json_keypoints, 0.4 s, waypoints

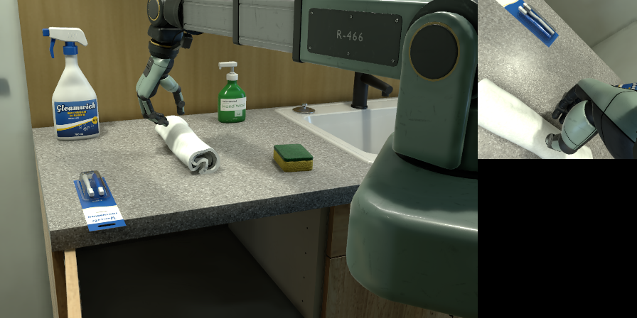R 657 -360 94, -26 -45 -86, 67 56 -49, 26, tips 15 27 124, 21 68 125, 4 67 125, -12 68 122. Camera 56 682 419, 36 -87 -34, -92 -39 2
{"arm": {"points": [688.3, -305.7, 196.7, 642.1, -372.4, 105.4, 672.7, -346.8, 82.7], "thumb": [15.2, 26.6, 124.0], "index": [20.9, 67.7, 125.1], "middle": [4.1, 67.3, 124.9], "ring": [-12.4, 68.1, 121.7]}}

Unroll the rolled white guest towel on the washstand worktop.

{"arm": {"points": [686.6, -318.2, 142.3, 640.4, -384.8, 50.9, 671.0, -359.3, 28.3], "thumb": [15.1, 26.6, 123.9], "index": [20.9, 67.5, 125.6], "middle": [4.1, 66.7, 125.4], "ring": [-12.4, 67.4, 121.7]}}
